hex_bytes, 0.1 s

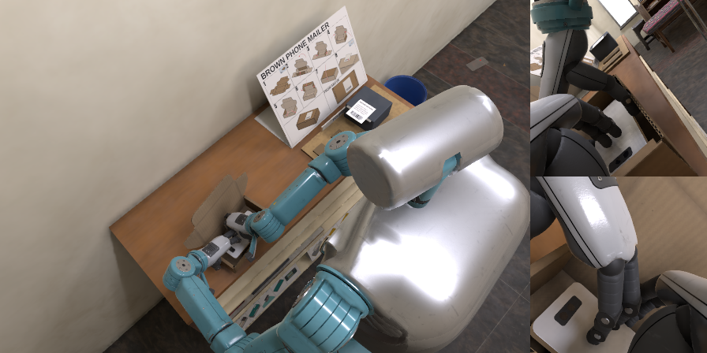R -145 1183 435, 0 100 0, -80 0 61, 68, tips 14 7 125, 21 90 125, 4 90 126. L -186 1186 376, 12 98 17, -58 21 -79, 84, tips 15 3 124, 21 -97 125, 3 -96 126. Base. Camera 1223, -5 88 47, 100 6 0

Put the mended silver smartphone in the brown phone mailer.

7F17D37FE8128038414E580080080080080080080080080081C7F37F97FF80D83E2208008008008008008008107FC7EC800800800
